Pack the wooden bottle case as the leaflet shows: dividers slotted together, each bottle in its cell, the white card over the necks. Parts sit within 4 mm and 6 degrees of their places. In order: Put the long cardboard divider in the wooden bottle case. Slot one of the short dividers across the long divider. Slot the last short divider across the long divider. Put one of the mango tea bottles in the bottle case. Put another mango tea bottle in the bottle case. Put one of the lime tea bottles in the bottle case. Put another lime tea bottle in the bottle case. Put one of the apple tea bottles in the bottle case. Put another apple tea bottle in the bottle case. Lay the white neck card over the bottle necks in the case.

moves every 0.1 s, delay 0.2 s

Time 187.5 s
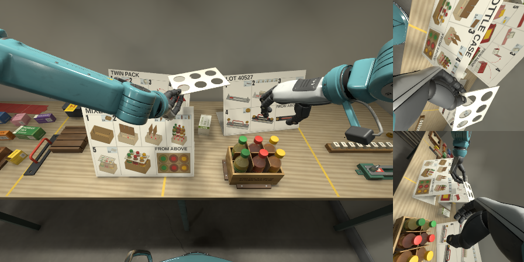C548 R552571331516594530421494560041t515519625i524575626m507575625e627544271 L486579363541501591500400501000t515461624i524447625m507448625e411516301 E500548

L536523474500507501500
L537522474501507501500
L537522474500507500500
L537523474500507500500e524531509
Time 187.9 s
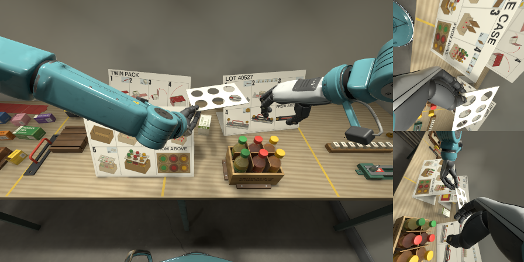C548 R552571331516594530421494561041t515519625i524575626m507575625e626544271 L500588353549501587501400501000t515461624i524447625m507448625e420522307 E500548

L536523474500507500500e517545507
L536522474500507500500e516552504
L536522475500507500500e521541502
L537522475500507500500e529529500
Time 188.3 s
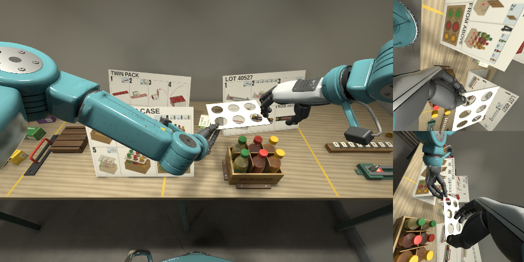C548 R552571331516594530421494560041t515519625i524575626m507575625e626544271 L516598342557501582501400501000t515461624i524447625m507448625e430536311 E500548

L536522475501507501500e532523498
L532524476501506501500
L522525484500504500500e518527494
L512523492e506529493
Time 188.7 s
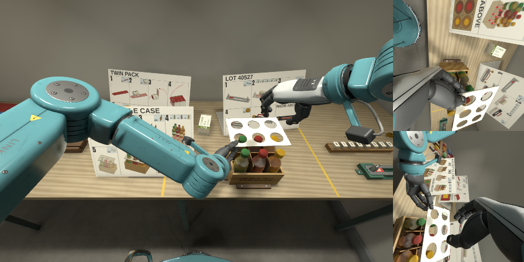C548 R552571331516594530421494561041t515519625i524575626m507575625e626544271 L531606332565501576502400500000t515461624i524447625m507448625e441549311 E500548

L504515497500501500500e501520495
hold
hold
hold
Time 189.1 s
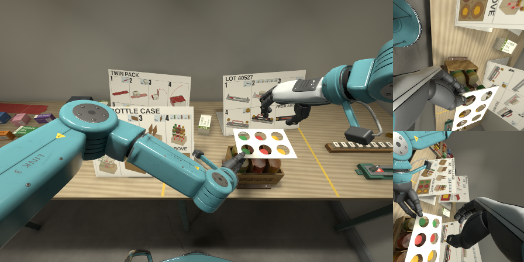C548 R552571331516594530421494560041t515519625i524575626m507575625e626544271 L536614328566501575502400499000t515461624i524447625m507448625e446560308 E500548

hold
L499506500
L499513500
L500519500e497519494
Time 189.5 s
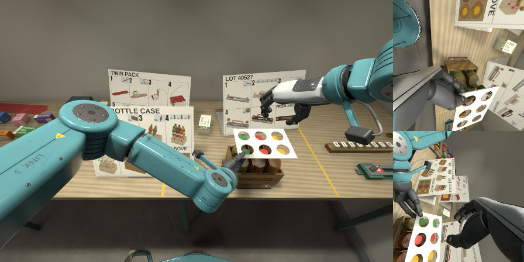C548 R552571331516594530421494560041t515519625i524575626m507575625e626544271 L536614328567501575502400499000t515461624i524447625m507448625e446560308 E500548

L501520500e495525492
L500521500e497523492
L499521499
L500517499
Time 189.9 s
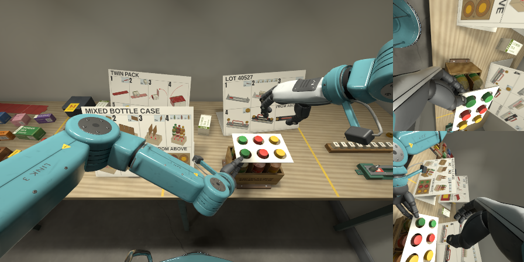C548 R552571331516594530421494560041t515519625i524575626m507575625e626544271 L536622328566501575502400500000t515461624i524447625m507448625e445567306 E500548

L500513500
L500507500
hold
hold
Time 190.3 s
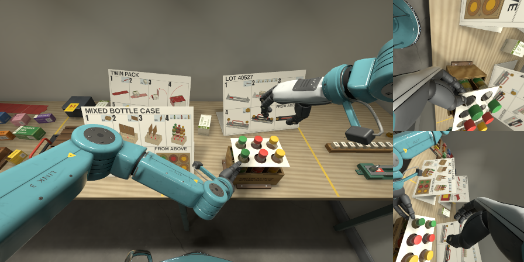C548 R552571331516594530421494561041t515519625i524575626m507575625e626544271 L536628328566501575502400499000t515461624i524447625m507448625e445572304 E500548

hold
hold
Lt501493498i499503499m499504498
Lt500498499i500501499m500501499
Lt500501500i500499500m500499500
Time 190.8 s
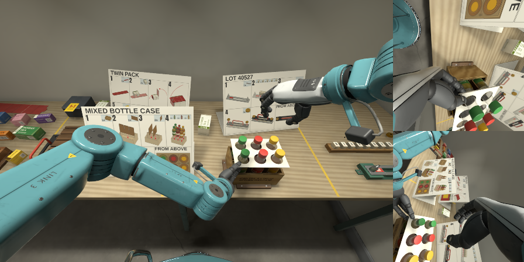C548 R552571331516594530421494560041t515519625i524575626m507575625e626544271 L536629328567501575502400499000t515461624i524447625m507448625e445572304 E500548

Lt500501500m500499500
Lt500501500i500498500m500498500
Lt500502500i500497500m500497500
Lt500505500i500493500m500494500
Lt500504500m500494500
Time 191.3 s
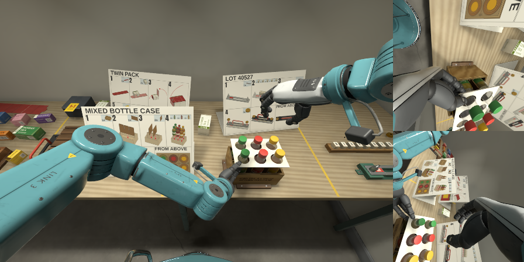C548 R552571331516594530421494560041t515519625i524575626m507575625e626544271 L536629328567501575502400499003t515464624i524446625m506446625e445572304 E500548

Lt500502500
hold
L499500499
L494499493e491506497
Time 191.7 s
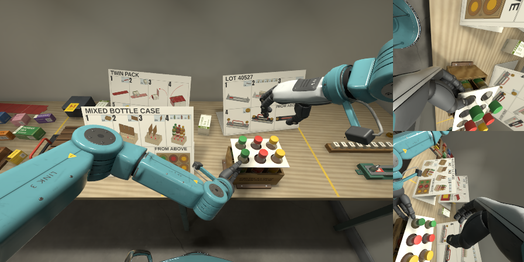C548 R552571331516594530421494560041t515519625i524575626m507575625e626544271 L536629328567501575502400499013t515467624i524439625m506439625e445572304 E500548

L488499486e483512495
L484499483e482511495
L484499483
L490499489
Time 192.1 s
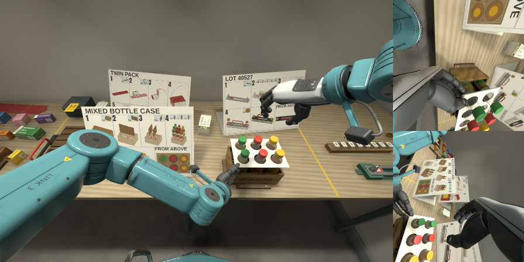C548 R552571331516594530421494560041t515519625i524575626m507575625e626544271 L533628324567501575502400500013t515467624i524439625m507439625e442575303 E500548

hold
hold
hold
L500487500t500506500i500494500m500494500
L500473500t500512500i500488500m500488500
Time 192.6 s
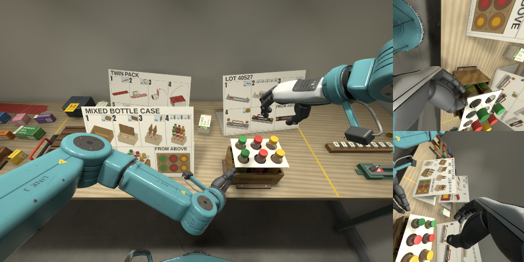C548 R552571331516594530421494560041t515519625i524575626m507575625e626544271 L529628321566501575502400499013t515467624i524439625m507439625e438577302 E500548

L500463500t500516500i500484500m500484500
L501462500t500513500i500487500m500487500
L501467501
L500475501
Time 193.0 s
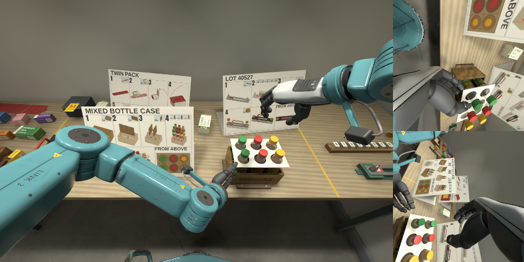C548 R552571331516594530421494560041t515519625i524575626m507575625e626544271 L529617321567501575502400500040t515480624i524425625m507425625e437570305 E500548

L500486500
L500495500
hold
hold
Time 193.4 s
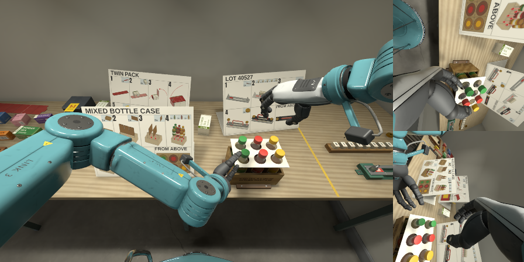C548 R552571331516594530421494560041t515519625i524575626m507575625e626544271 L529608321566501575502400500050t515485624i524420625m507420625e437566307 E500548

hold
hold
hold
hold
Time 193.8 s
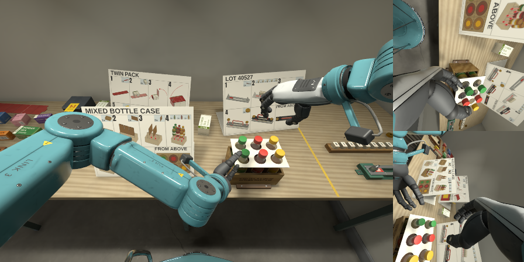C548 R552571331516594530421494560041t515519625i524575626m507575625e626544271 L529608321566501575502400499050t515486624i524420625m507420625e437566307 E500548

hold
hold
hold
hold
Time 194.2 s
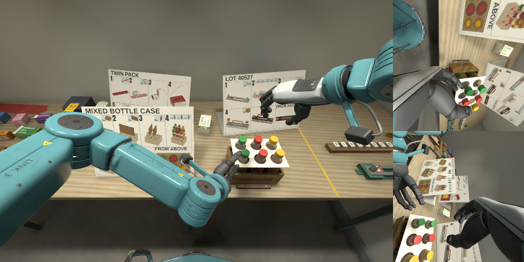C548 R552571331516594530421494560041t515519625i524575626m507575625e626544271 L529608321566501575502400499050t515486624i524420625m507420625e437566307 E500548

done
